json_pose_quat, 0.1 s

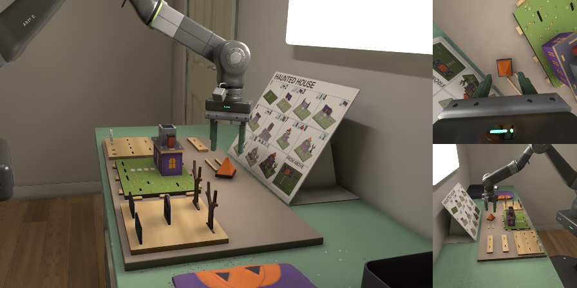R 657 -227 96, 0 0 -100, -75 66 0, 58. Base. Camera 165 -1072 366, 46 85 -26, 88 -47 4
{"arm": {"position": [0.657, -0.227, 0.096], "rotation": [0.001, -0.412, 0.911, 0.000], "gripper": 0.058}, "base": [0.000, 0.000, 0.000]}

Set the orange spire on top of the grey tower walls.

{"arm": {"position": [0.657, -0.227, 0.095], "rotation": [0.004, -0.412, 0.911, 0.004]}}
